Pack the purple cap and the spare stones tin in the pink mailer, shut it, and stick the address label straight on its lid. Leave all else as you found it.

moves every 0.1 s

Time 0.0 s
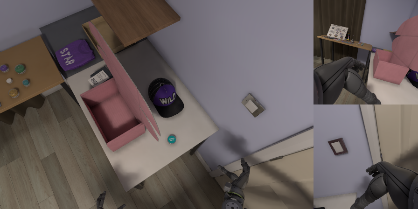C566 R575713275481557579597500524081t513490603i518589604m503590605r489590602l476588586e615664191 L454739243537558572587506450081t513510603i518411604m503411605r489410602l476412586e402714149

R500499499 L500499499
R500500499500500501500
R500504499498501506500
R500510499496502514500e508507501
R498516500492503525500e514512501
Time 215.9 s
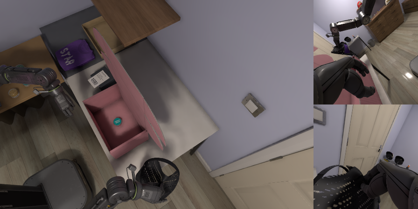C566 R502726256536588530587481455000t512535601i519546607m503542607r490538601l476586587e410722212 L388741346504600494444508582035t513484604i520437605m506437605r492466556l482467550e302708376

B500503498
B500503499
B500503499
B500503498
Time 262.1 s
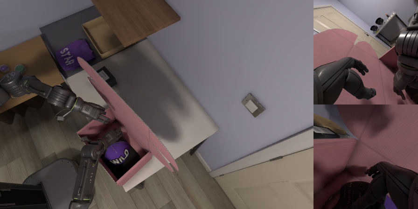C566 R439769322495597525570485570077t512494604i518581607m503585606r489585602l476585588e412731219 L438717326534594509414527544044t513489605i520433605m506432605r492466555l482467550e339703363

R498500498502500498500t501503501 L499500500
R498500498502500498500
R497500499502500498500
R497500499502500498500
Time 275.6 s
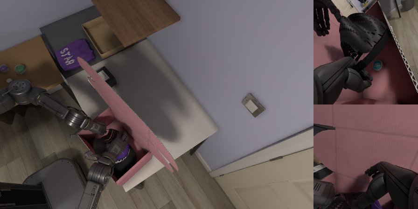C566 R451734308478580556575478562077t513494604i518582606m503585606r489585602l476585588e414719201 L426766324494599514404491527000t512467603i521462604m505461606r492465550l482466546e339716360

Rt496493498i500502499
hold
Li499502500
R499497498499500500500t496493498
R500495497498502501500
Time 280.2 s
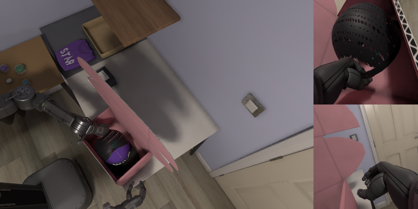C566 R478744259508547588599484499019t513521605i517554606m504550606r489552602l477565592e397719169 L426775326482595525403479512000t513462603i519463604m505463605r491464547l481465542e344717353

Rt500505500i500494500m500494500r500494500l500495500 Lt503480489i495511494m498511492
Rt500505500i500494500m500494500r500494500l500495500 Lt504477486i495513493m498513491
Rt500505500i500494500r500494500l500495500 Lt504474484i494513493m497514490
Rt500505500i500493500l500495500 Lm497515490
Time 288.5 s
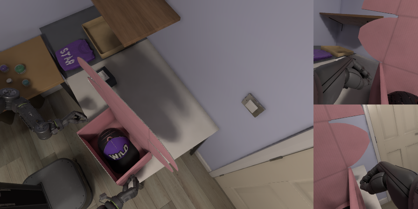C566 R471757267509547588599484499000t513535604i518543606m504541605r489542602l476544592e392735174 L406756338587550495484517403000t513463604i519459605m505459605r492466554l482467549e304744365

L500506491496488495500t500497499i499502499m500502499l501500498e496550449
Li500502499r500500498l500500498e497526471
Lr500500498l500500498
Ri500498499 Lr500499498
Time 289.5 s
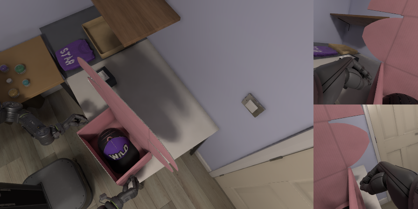C566 R471757266509547588599484499000t512534605i518540605m504541605r489542602l476544592e392735174 L406757337588547500492515401000t512465604i520458605m505458605r492465550l482466546e303756352

Rt501504498i500501500
hold
Ri501500500
hold
R497499502 L500499499
R494499505 L503499496500499500500e505504491
R492499508i499500500 L505499493e506507487
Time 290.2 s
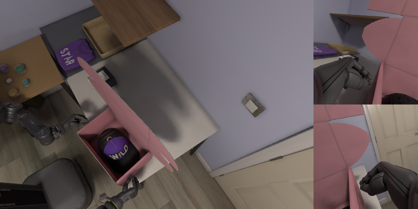C566 R471757267509547588599484498000t512534604i519540605m504541605r489542602l476544592e392736174 L407757337588547500492515401000t512465604i520458605m505458605r492465550l482466546e304757351

R492499508500500501500 L505500493e505508485
R493499507 L504500494e504508487
R494499505 L503500496e503507488
R495499505 L503500497t501496499e502507488
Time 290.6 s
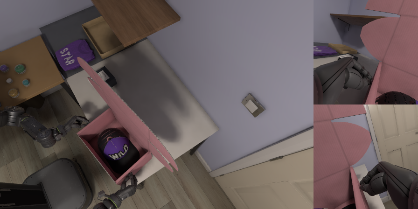C566 R469757269508547588599485498000t512534604i518542605m504541605r489542602l476544592e391738176 L409757334588547501493515401000t512464604i520458605m505458605r492465550l482466546e305760346

R496499504t501506498i500497499m500498499 L502499497t501493498i499504499m500504498r500500501l500500501e501506488
Rt502513495i499492497m500496498 Lt502486495i498508497m499508496r499500500l501500500e501505490
R497499503t504518491i499489494m500494496 Lt503481491i496512495m499512493r500500499l500500499
Ri498488494m501492496r500498500l500499500 Lt503486494i497510496m500509495r500500498
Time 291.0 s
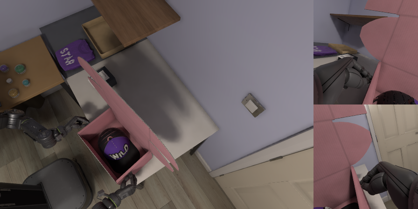C566 R468757270508547588599485498000t511539602i519541605m503542605r489542602l476544592e391739176 L410757334588547501493515401000t512460603i519458606m504459605r491465550l482466546e305761343

Rt503511495i498491496m501494498r500496500l500496500 Lt502493497i499508497m501505497
Rt501501500i497497499m501497499 Lt502498499i501507497m500504498
Rt500497502i497498500l501497500 Lr500500501l501500501
Rm500498499 Lr500500502
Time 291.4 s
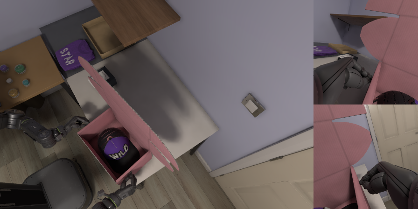C566 R468757270509547588599485498000t513543601i520541605m503540605r489539603l476541592e391739176 L409757334588547502494515401000t513461603i521459605m506458605r492465549l482466545e304761343

Rt501499501i497495498
Ll500500501
Rt501496502i499497499m500499500 Lr500500501
R496499504500499499500t501496501i500497499 L501499500500501499500
R495499507 L502499503500502499500e498502497
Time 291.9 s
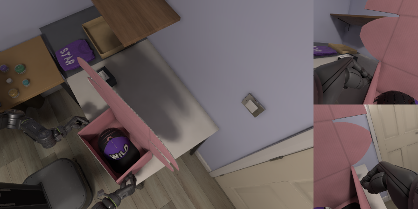C566 R468757270508547588599485498000t512541602i519543606m503540606r489538602l477540592e391739176 L409757334588547501493515401000t512462603i520460605m505458605r492465551l482466547e304761343

R494499512500500499500t500496500i500497499 L502499509500503499500e495504495
R493499517500501499500 L502499515500503500500e492505494
R492499522500502499500t500499500i500494498m500499499 L502499522500503500500e492503498
R490499527500503500500i499494498 L503499528500504500500e492498506
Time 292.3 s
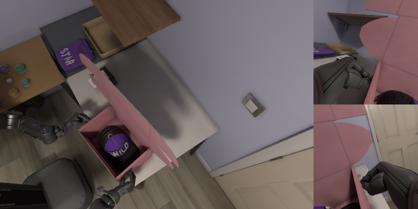C566 R467757274510547588599484497000t512541601i519544606m503539605r489538602l477540592e390743180 L410757339588547499491515402000t512461603i520460605m505458605r492465551l482466547e302763342

R490499530500504500500t500500501 L504500532500505499500e493493515
R489498533500504500500i498493498e495524532 L504499535500505499500e493489521
R489499534500503499500t501500501 L504499536500505499500e494487523
R489499535500503499500m501498499 L504499537500505500500e495486523
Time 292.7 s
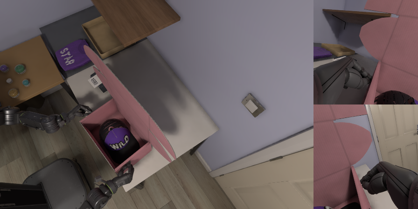C566 R465757283515547587598484492000t512542601i519544606m503540605r489538602l477540592e388751190 L411757351588547495486516402000t512461603i520460605m505458605r492465551l482466547e298760348

R489499535501504500500t501500501i498492497m501498499 L504499537500505500500e495485522
R488499535501504500500 L504499537500505500500e496484521
R489499534500503500500 L504499535e497485520
R489500532500503500500 L504499533500504499500
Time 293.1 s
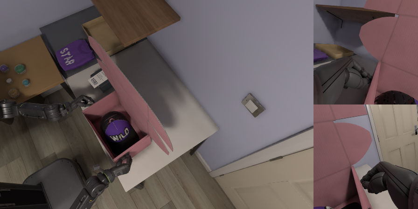C566 R462757294519547586598484487000t512543602i519545606m503540605r489538602l477540592e386758202 L413757364588547490481516403000t512461603i520460605m505458605r492465551l482466547e296754356

R491500529500503500500 L504498529500504499500
R491500526 L504498526500504500500
R492500523500502500500 L503498521500503500500
R493499519 L502498516
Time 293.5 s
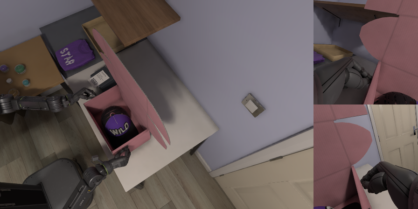C566 R461757301522547585597485484000t512543602i519546606m503540605r489538602l477540592e384761211 L414757374587547487477515404000t512461603i520460605m505458605r492465551l482466547e295750361

R494499514 L502499510500502500500
R495500510 L501499505
R497500506 L501499502
R498500503 L500499500
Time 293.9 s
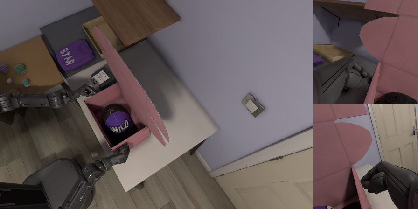C566 R460757305523547585597484482000t512543602i519545606m503540605r489538602l477540592e383762214 L414757378587547486476515404000t512461603i520460605m505458605r492465552l482466547e295749362

R499500501500500500500 L500499500
R499500500
L499499500
R500499499 L499499501
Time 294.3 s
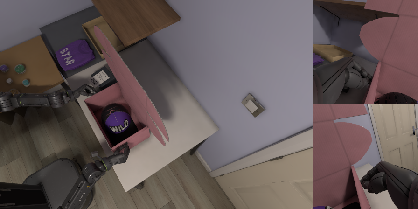C566 R460757305523547585597485482000t512542602i519545606m503540605r489538602l477540592e383762215 L414757379587547485476515404000t512462603i520460605m505459605r492465551l482466547e295749363

R500499498 L498499501
R500499498t501500500 L498499501
R500499497 L498499501
R501499497 L498499502
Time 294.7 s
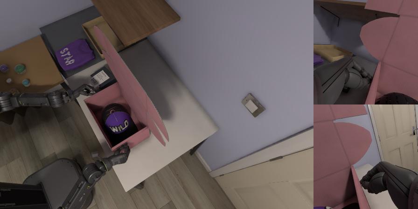C566 R460757305523547585597485482000t512542602i519544606m503540605r489538602l477540592e383762214 L414757379587547485475515404000t512462603i520461605m505459605r492465551l482466547e294748363

R502499495 L497499503
R503500493 L495499506
R506500489i499494498m500500499r500502500 L492499510t501497499i499501499m500503498
R509498484t500497501i499496499m500501500r500504500l500504500 L489498515t501499500i499500500m500502499
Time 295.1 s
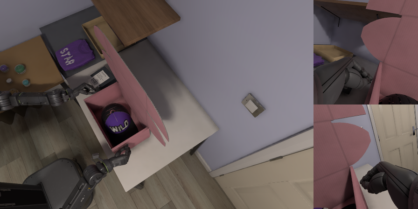C566 R462757303523547585597485482000t512541602i519544606m503540605r490538602l477540592e384761212 L412757381587547485475515404000t512462603i520461605m505459605r492465551l482466547e293748364

R514489478 L485489521t500499500i500499500m500501499l500501501
R516479474t500496501i499496499e517485477 L483479525r500500501e485478518
R516468474t500496500i500497499e520481478 L483468524t500499499m499501499e485473521
R513464478e520481482 L486464520m499501500e488472520
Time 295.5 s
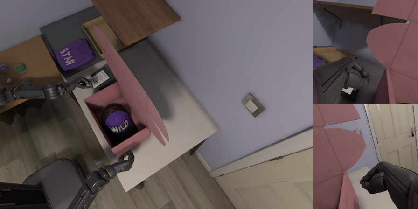C566 R466753296523547585597485482000t512541602i519544606m503540605r490542602l477544592e388757205 L408753388587547485476515404000t512463604i520460605m505458605r492465552l482467547e288741369

R507472487e514487490 L490472512
R503485494 Lr500500499l501500499
Rt499497501m500501500 Lm500501499
Ri500499500 Ll500499499
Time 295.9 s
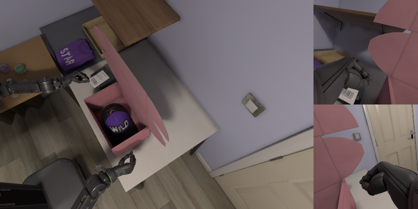C566 R469744291523548585597485482000t512540601i519543606m503540605r489542602l477544592e392753202 L405744393587547485475515404000t512463603i520460605m504458606r492465552l482467547e286737373

hold
Rt499496500 Lt500499499i501499500
hold
L500499499
Li501498501
R500500499
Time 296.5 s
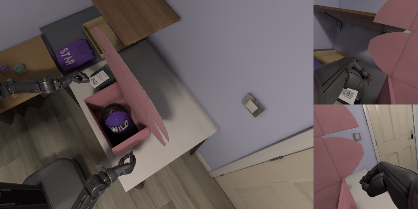C566 R469744292523547585597485482000t512539600i520543606m503539604r489542602l477544592e392753202 L405744393587547485475515404000t512463603i521460605m504458605r492465551l482466546e286737372

Lr500500499
hold
R499499499
Li499501500
Rt498496502i500502501
Rt498486504i502513503m499509503r500498498l500499499
Rt497473505i504529502m499523505r502489485l504493494
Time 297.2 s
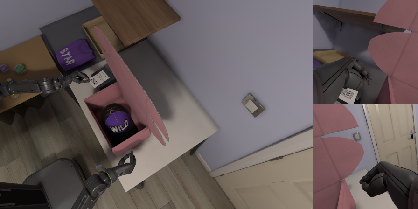C566 R469744291523547585597485482000t512536601i520545607m503541605r490542602l477544592e392753202 L405744393587547485475515404000t512463603i521458605m504458605r492465551l482466546e286737372

Rt498458502i502542498m500538503r503487467l508486479 Lm499500500
Rt501463499i500536496m502539499r502494461l507489466
Rm503526497r500503471l501497468
Rt501487498m502513497r499505486l499502481
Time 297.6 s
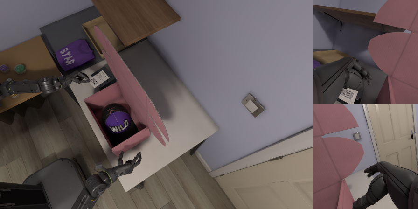C566 R469744291523547585597485482073t511496604i522584606m503580608r493530564l484529565e392753202 L405744393587547485475515404000t512463603i521458605m504458605r492465551l482466546e286737372

Rt501495499m501506498
Ri499501500r500501498l500500498 Li499501499m501500500
Rl500500498
R506494498502499500500t501506502i499495502m500495500l500501497 L501494505499501499500t499501500i500499500m500499500r500500501
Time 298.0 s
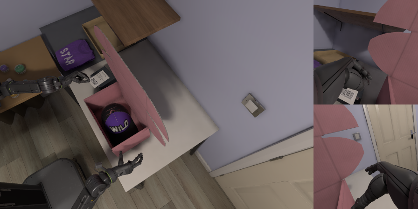C566 R469744291523547585597485482081t512488603i521590604m505589605r492534556l482532552e392753202 L405744393587547485475515404000t512463602i521458605m504458605r492465551l482466546e286737372

R517485496503497501500t500511502i500489502m500489500 L503485515497502498500t499509501i501492501m500491501r500500502l500500501
R530474494505495503500t501514502i500486501m500488500 L507475528495504497500t499519502i501484501m500483501r500500503l501501503
R541467493506494504500i500489500m500488500 L510467538493505496500t500520501i500483500m501482500
R548462492508493505500t501506500i500492499m500488500 L512462544492505495500i499487500
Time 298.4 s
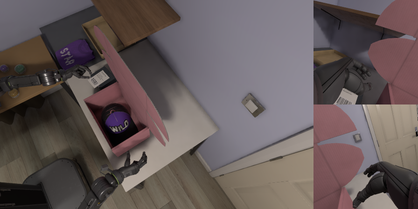C566 R478737290517544588598488487062t513501606i520575606m505577605r492534556l482533550e399746202 L408738400587544479472511405021t511478604i521445606m504443606r492465553l482467549e288730376

R551460492509494505500t500503499i500490500m500488500 L513460547492505494500t501506500r500500502l500500501
R552459493509494505500t500502498i500489500m500489500 L514460547492505494500i499497500l500500501
R552460496510495505500t500507499i500495500m500495500 L517459548492506493500
R547466506509496504500t500510500i500495500m500496500 L523465541493505493500t501499501r500501501e546476499
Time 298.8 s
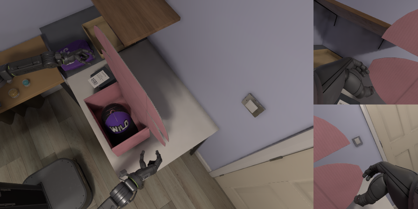C566 R493726289508536593600495493047t513505605i520565606m505564605r492534556l482533550e410731206 L413726414588536470466504406033t512484604i520439606m505438605r492465555l482467550e296716381

R539477521508496504500t500511500 L533475528494505493500e558490489
R524489532506497502500t500504500i499494499m500496499r500500499 L537491509496504495500e558502483
R510499535503498501500i500499500m500499500 L535501495e547502484
R500503527t500502500i500499500m500499500 L524504489499501499500e530502488
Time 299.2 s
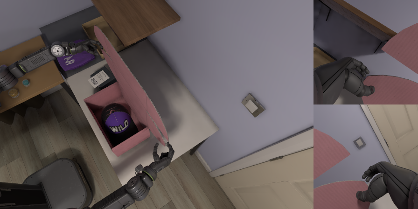C566 R507718297502527596600499498033t513515605i520560605m505560605r492534555l482533550e416722222 L425719423588528462461500408032t513483605i520438606m505438605r492466556l482467550e314714377

R497502515t500510498i500497499m500497499r500500499l500500499 L512502490e516500493
Rt500503500i500501500m500501500r500500501l500499500
Rr500500501
R498500499l500500501
